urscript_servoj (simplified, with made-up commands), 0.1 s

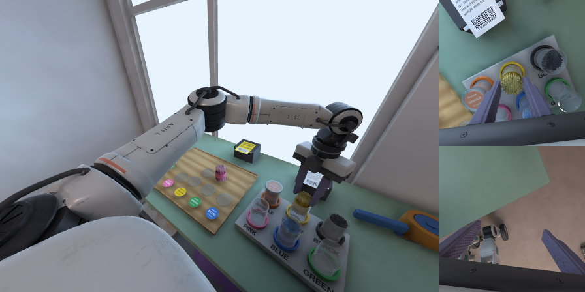R joints 151 78 -119 111 -67 114 -120, 330 -400 273, 0 0 -100, -42 -91 0, 128. L joints 103 20 -102 72 -76 86 37, 548 113 127, 0 0 -100, -23 -97 0, 45. Torso joints 310. Base. Camera 131 66 503, 58 63 -52, 73 -68 0
right: servoj([2.6293, 1.3594, -2.0733, 1.9451, -1.1713, 1.9949, -2.0914])
right: rq_move(0)
left: servoj([1.8016, 0.3559, -1.7881, 1.2625, -1.3224, 1.5076, 0.6478])
left: rq_move(165)
set_torso([0.310])
set_base([0.000, 0.000, 0.0000])

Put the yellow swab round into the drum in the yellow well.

right: servoj([2.6298, 1.3596, -2.0731, 1.9459, -1.1711, 1.9952, -2.0907])
left: servoj([1.7842, 0.3582, -1.7948, 1.2693, -1.3344, 1.4887, 0.6515])
left: rq_move(135)
set_base([0.000, 0.000, 0.0001])
